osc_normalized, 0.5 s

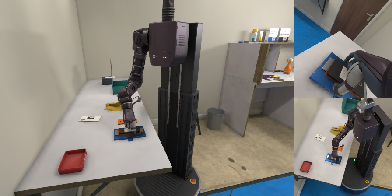R 296 -44 788, -10 8 -99, 64 77 0, 44, tips 13 0 100, 13 78 101, 6 37 62, -8 34 55, -18 33 50. Base. Camera 858 509 1257, -73 -59 -34, -63 78 -1

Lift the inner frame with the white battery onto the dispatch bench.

[0.000, 0.002, -0.036, 0.000, 0.000, 0.000, -0.09, -0.004, 0.001, -0.007, 0.000, -0.013, -0.012, 0.000, 0.000, 0.000, 0.000, 0.000, 0.000, 0.000, 0.000, 0.000, 0.000, 0.000, 0.000]
